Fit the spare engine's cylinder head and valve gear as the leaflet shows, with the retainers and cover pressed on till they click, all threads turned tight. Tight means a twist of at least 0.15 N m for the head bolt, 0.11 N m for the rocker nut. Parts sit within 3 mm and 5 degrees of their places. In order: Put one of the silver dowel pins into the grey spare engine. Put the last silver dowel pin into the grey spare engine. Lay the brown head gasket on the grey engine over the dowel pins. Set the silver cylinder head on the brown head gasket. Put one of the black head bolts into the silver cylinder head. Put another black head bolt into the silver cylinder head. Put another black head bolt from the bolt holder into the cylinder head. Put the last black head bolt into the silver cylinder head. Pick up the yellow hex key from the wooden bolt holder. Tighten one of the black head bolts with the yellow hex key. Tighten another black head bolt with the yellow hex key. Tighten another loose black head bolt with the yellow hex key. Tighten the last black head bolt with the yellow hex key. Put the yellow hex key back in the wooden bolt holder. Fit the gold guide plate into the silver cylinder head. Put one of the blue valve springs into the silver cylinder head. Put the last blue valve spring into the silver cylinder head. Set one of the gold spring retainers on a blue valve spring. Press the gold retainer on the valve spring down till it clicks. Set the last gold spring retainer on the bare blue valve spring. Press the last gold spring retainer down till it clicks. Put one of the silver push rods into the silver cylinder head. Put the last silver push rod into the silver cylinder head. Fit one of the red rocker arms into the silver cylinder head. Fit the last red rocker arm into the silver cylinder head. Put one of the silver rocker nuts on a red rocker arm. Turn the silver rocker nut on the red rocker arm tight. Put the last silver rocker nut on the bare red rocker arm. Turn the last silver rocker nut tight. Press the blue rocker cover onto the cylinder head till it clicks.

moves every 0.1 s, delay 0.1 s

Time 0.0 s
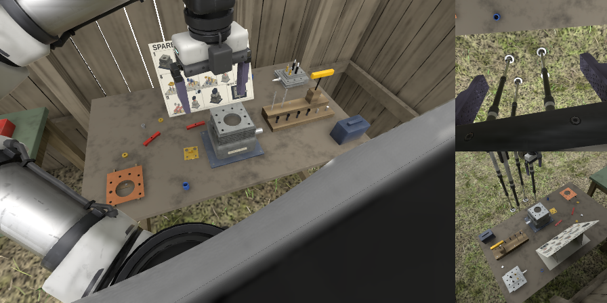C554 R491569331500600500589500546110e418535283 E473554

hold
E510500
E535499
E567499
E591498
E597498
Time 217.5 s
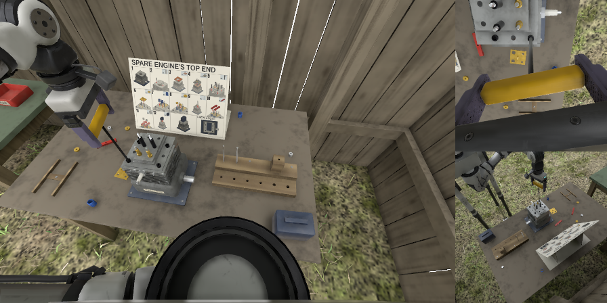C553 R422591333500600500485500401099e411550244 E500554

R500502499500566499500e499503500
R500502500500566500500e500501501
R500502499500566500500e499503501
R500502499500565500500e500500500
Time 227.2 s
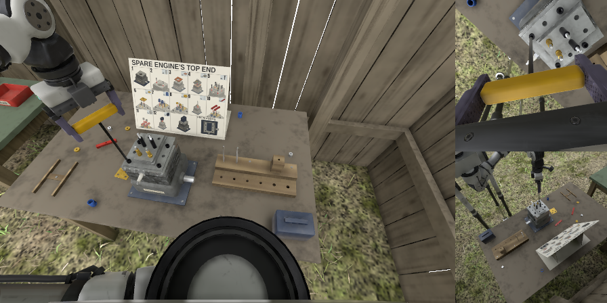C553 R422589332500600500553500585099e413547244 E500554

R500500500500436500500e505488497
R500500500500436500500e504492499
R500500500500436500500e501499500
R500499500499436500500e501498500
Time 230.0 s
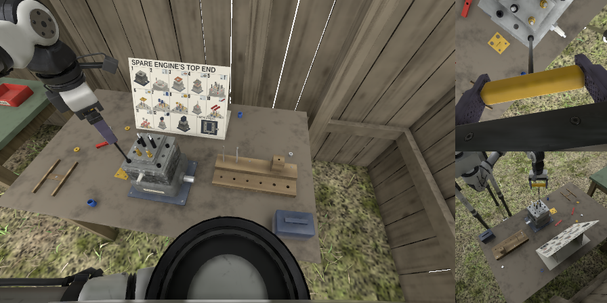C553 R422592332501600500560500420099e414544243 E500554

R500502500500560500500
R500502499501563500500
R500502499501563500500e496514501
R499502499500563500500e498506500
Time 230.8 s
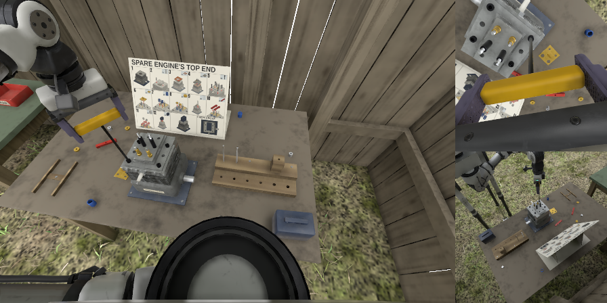C553 R422592333500600501412501452099e411551244 E500554

R500502499500563500500e500500500
R499502499500564500500e500500501
R499502500499564500500e500500501
R499502500499563500500
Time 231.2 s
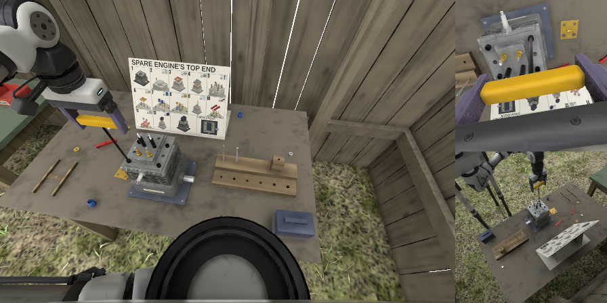C553 R422592333501600501407500536099e411551244 E500554

R500502499500563500500e501497500
R500502499500563500500
R500502499500564500500e500499500
R500502500499563501500e500499501
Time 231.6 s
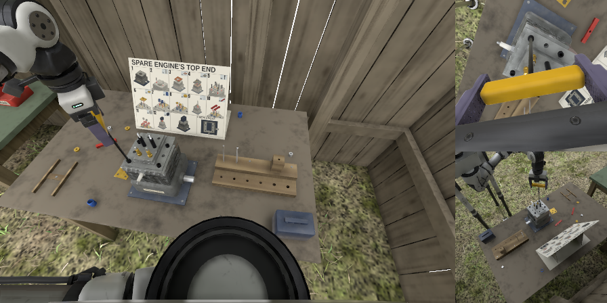C553 R422592333501600501467499594099e411551244 E500554

R499502499500563500500e500500501
R499502499500559500500e501497500
R499502499499539500500
R500502500499517501500
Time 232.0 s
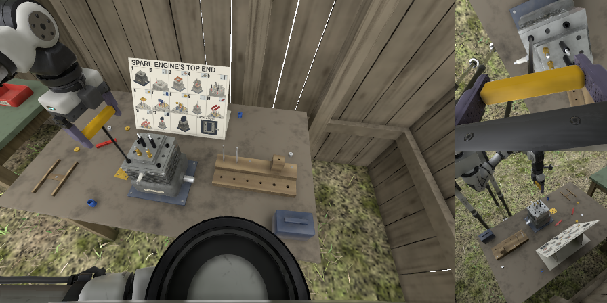C553 R422592333501600501540499592099e411550243 E500554

hold
hold
hold
R499502499499496500500
R499501499499492500500
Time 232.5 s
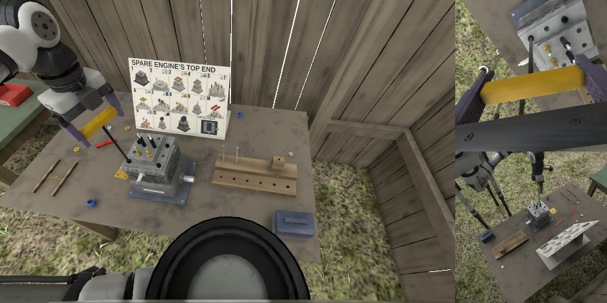C553 R422592333500600500543499590099e411550244 E500554

R499496499499492500500
R500489499499497500500
R505482497499506500500
R514479494500516501500e503490499
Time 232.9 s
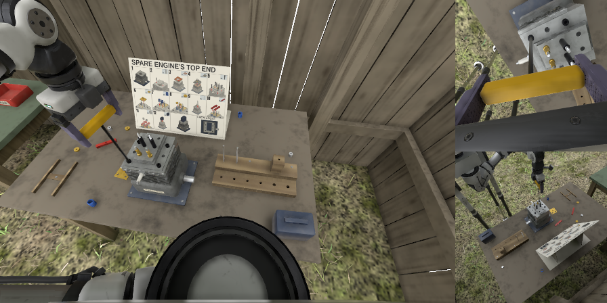C553 R422589332501600500537500593099e412548244 E500554

R526476489500530500500e502494497
R536473485500543500500e503492497
R547472483500552500500e506485498
R555474484500555500500e505486504
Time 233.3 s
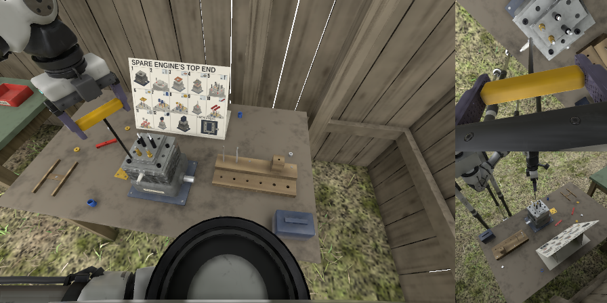C553 R433580328500600500574500567099e414544243 E500554

R562481488500552500500e501495516
R565489493499546499500e499501529
R567500500499535499500e501499538
R567508506500526499500e505495544
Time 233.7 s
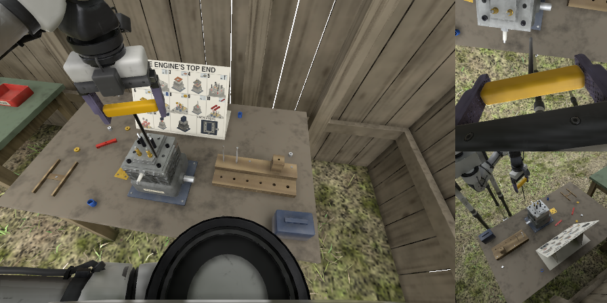C553 R457573324500600499600500505099e414542252 E500554

R566517512500516500500
R563523516500509500500e511497555
R562528519
R561529520
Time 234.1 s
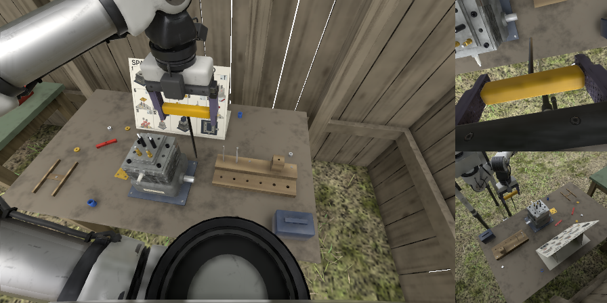C553 R483580329499600499599501484099e418540273 E500554

R560529520e525497557
R560529520e528506561
R560530520e531520566
R561530520e536518562
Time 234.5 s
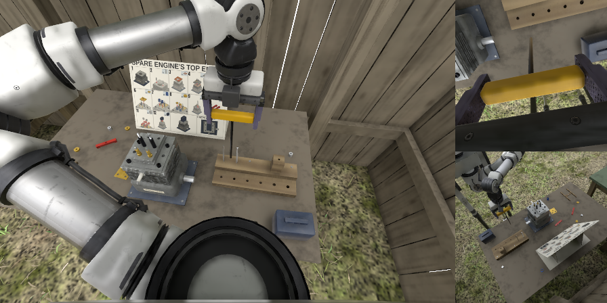C553 R506591336499600499599501484099e429542297 E500554

R561530520
R560529520
R555527518
R548524516
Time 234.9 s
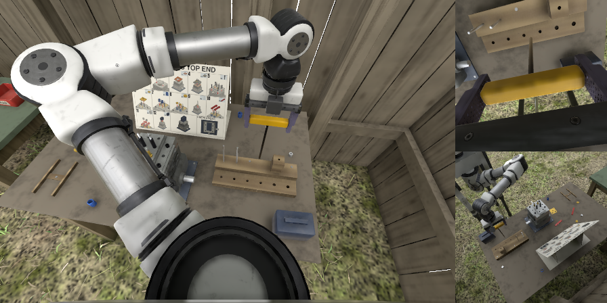C553 R529603344499600499599501484099e446545317 E500554

R535518513
R523511509
R511505504
R504502501
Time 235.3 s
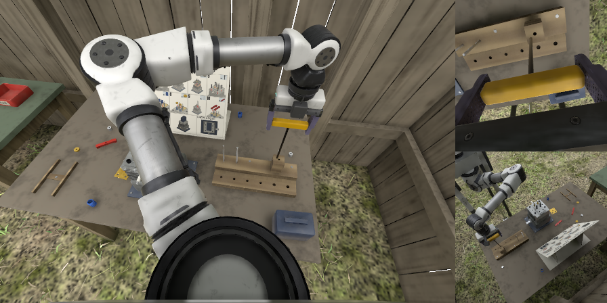C553 R542609348499600499599500484099e455547324 E500554

hold
hold
hold
R501503501
R502506501
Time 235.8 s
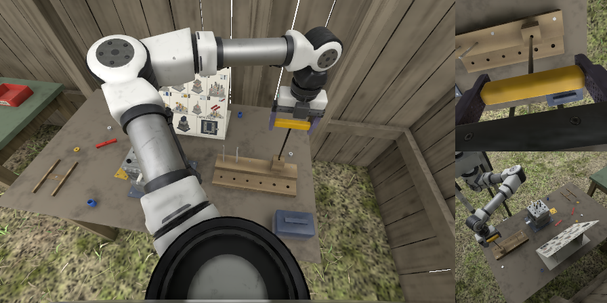C553 R542610348500600500599500485099e455548324 E500554

R502508501
R501507500
R500506500
R500506500
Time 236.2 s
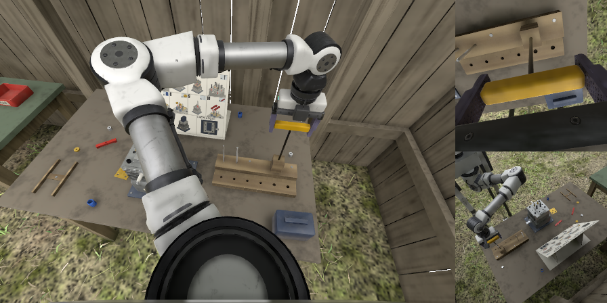C553 R543613348500600499599500485099e456549325 E500554

hold
hold
R500500500
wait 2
R500507500
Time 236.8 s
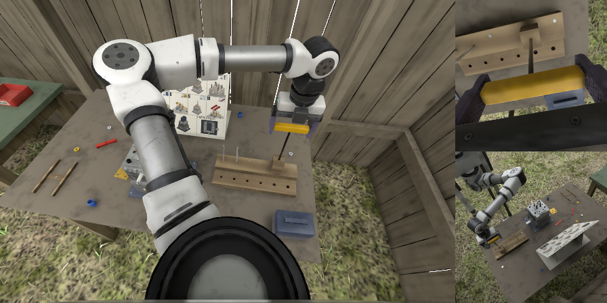C553 R543614348500600499599500485099e456550325 E500554

R500516500
R500530501
R500538501
R500539500
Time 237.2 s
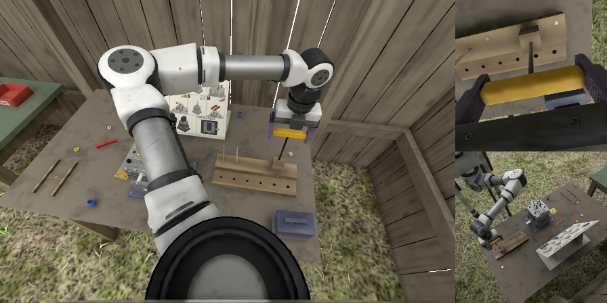C553 R543624349500600499599500485100e456554327 E500554

R500533500
R500524500
R500515500
R501507501
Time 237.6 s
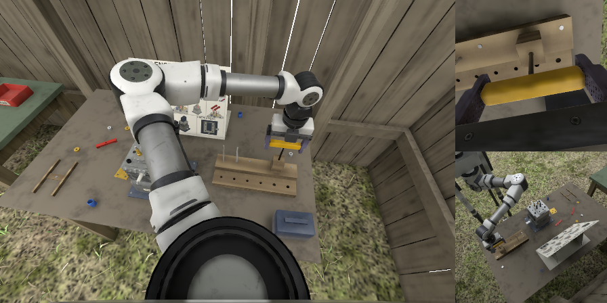C553 R543634348500600500599500484099e456559328 E500554

R501503501
hold
hold
R500500501500500500511
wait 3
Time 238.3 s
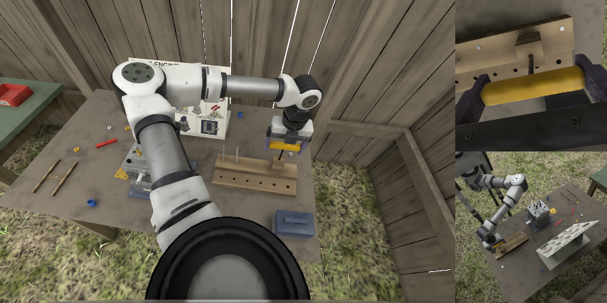C553 R543635348500600500599500484099e456560328 E500554

hold
hold
R500496499
R500488500
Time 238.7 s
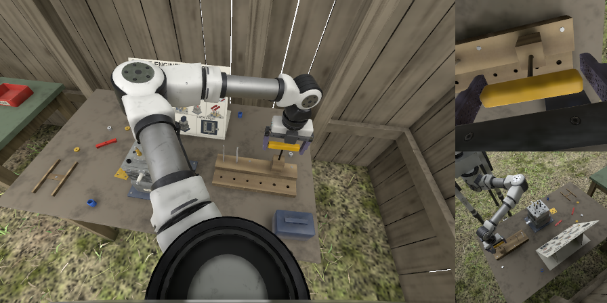C553 R543635349500600500599500484110e456560328 E500554

R500474500
R500457500
R499445499500500500460
R499442499500500500460
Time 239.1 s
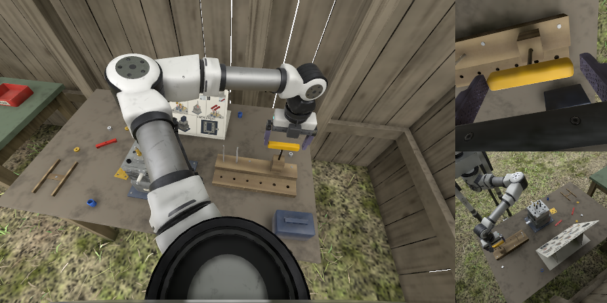C553 R543623349500600500599500485110e456552326 E500554

R490449499500492500460
R476459500500480500500
R457471500499465500460e465494475
R441481500499452500460e454499466
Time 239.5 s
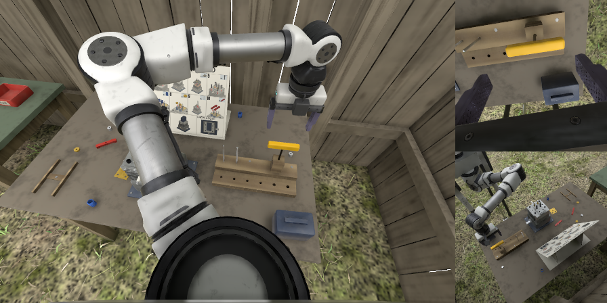C553 R539605348500600500600500496093e452545321 E500554

R432491501499444500460
R428496501500440500466e451499451
R428499500500439500500e455506451
R427500500499439500500
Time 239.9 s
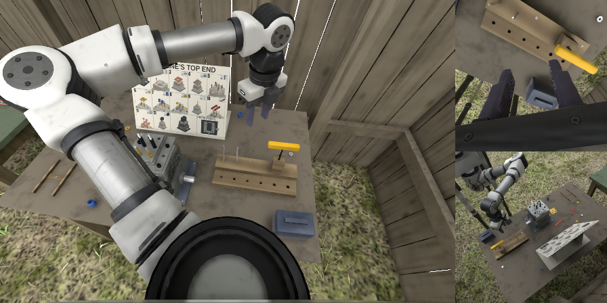C553 R510600349501600500570499571030e429545300 E500554

R427501501499440501500
R427501500499440501500
R428500500500439501500e477505453
R428500500500439500500e480508455
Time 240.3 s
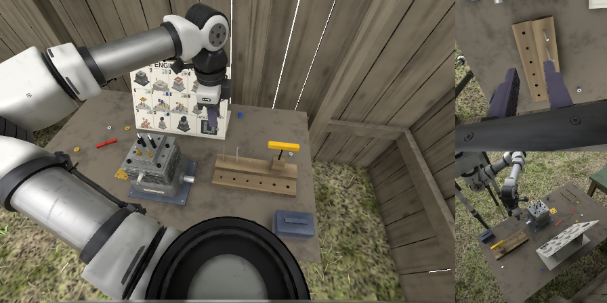C553 R485600348501600500505500600030e421544284 E500554

R428501501500439500500e486502458
R427501501499439501500
R428500500499440501500e495494468
R428500500499440500500e493507475
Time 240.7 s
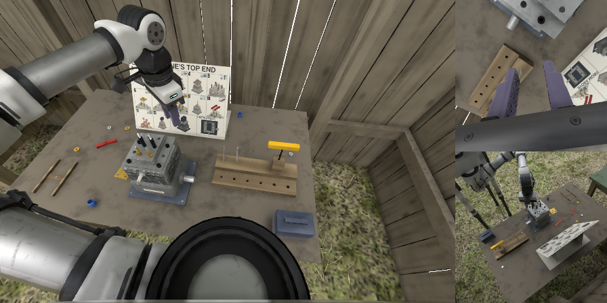C553 R452600348501600500421501561030e415544264 E500554

R427501500500440500500e494508480
R427501501500439501500e498501485
R430502500499439501500
R435507501499438501500
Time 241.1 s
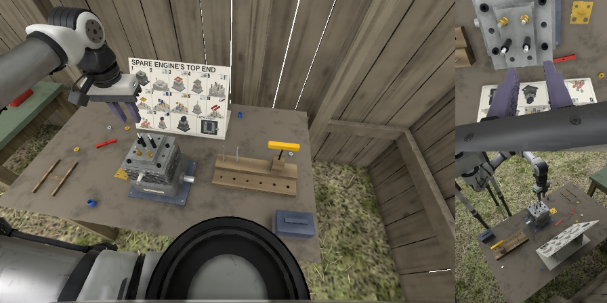C553 R423600348501600500402501482030e413545257 E500554

R441516501499437500500
R450526501500436501500
R461536501500436501500
R471546501499437501500
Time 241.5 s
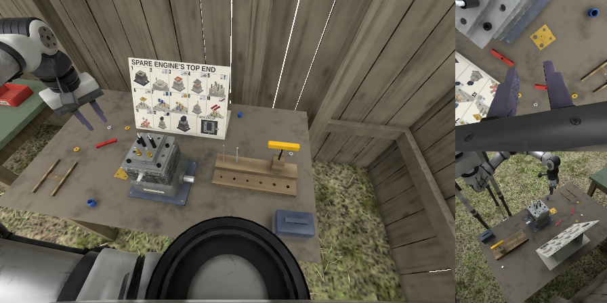C553 R401608348501600500450500413030e413546258 E500554

R481556502499437500500
R490565502499438500500
R496570501500438501500e494526508
R499572500500439501500
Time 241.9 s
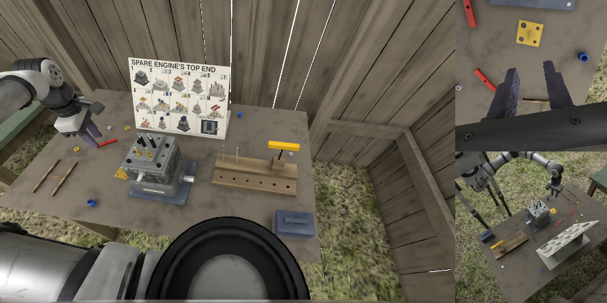C553 R393631348501600499534499406030e411554262 E500554

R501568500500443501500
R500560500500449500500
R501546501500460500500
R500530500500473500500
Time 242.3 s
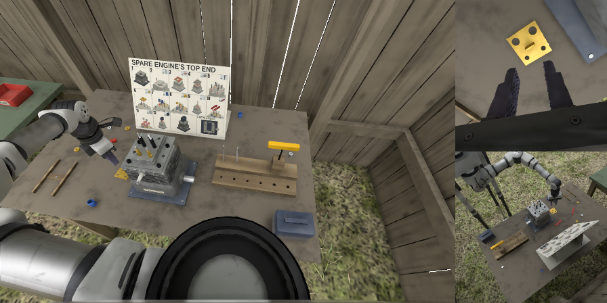C553 R394654348500600500585500448030e410562265 E500554

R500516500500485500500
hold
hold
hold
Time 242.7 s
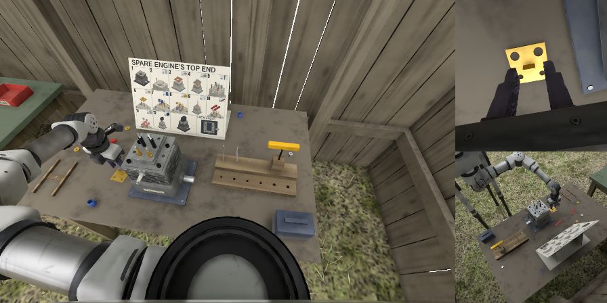C553 R394663348501600500596499472030e410566267 E500554

hold
R500500500
R498500498
R495500495500501500500
R489499488500502500500
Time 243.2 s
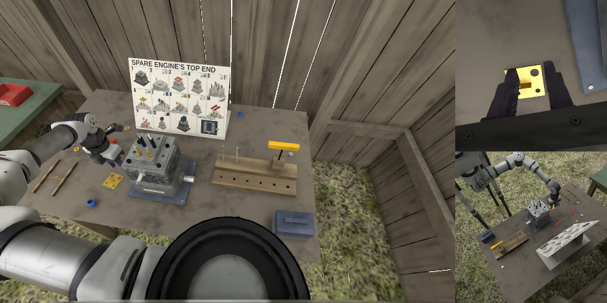C553 R393663347501600500596499471030e410566266 E500554

R483498482500503500500
R482498481500503501500
R486499485500503501500
R492500491
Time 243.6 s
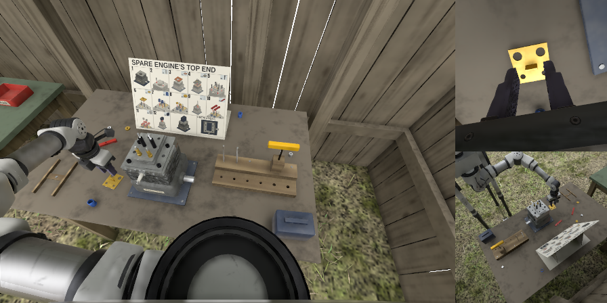C553 R387662341500600500595500467030e409566261 E500554

R496500496
R499500499
hold
hold
R500505499
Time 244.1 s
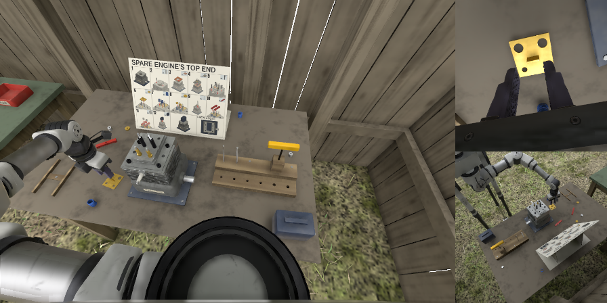C553 R386662339500600500594500467030e409566260 E500554

R501511498500501500500
R501521497
R501526497
R500524498
